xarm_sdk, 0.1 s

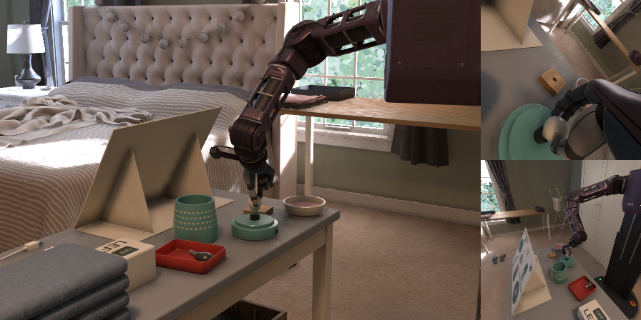R 450 -224 86, 0 -1 -100, 8 -100 1, 23, tips 3 20 103, 21 55 105, 5 58 105, -9 36 47, -18 35 43. Base. Camera -31 1165 516, 34 -91 -22, -94 -35 -1
arm.set_servo_cartesian([450.4, -223.7, 85.6, 179.5, 0.2, 4.8])
arm.set_gripper_position(247)
arm.move_thumb(3.3, 20.2, 103.0)
arm.move_index(21.1, 54.7, 104.6)
arm.move_middle(5.0, 57.7, 104.6)
arm.move_ring(-8.8, 36.0, 46.8)
arm.move_little(-18.1, 34.7, 42.7)
base.move(0.0, 0.0, 0.0)

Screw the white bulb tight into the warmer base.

arm.set_servo_cartesian([448.7, -222.5, 83.1, 179.8, 0.4, 4.3])
arm.set_gripper_position(314)
arm.move_thumb(3.3, 16.2, 103.0)
arm.move_index(20.1, 58.7, 104.6)
arm.move_middle(4.0, 61.7, 104.6)
arm.move_ring(-9.0, 36.3, 46.4)
arm.move_little(-17.7, 34.7, 42.7)
